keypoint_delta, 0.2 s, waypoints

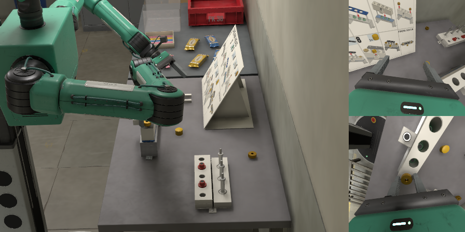R -151 1058 1776, 0 100 0, 81 0 58, 37. L -42 1037 2050, 68 60 -41, -52 -1 -86, 96. Base. Camera 1195, -3 51 86, 100 5 0

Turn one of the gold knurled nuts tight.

R500499500514500485484501514 L500500500 B500499500
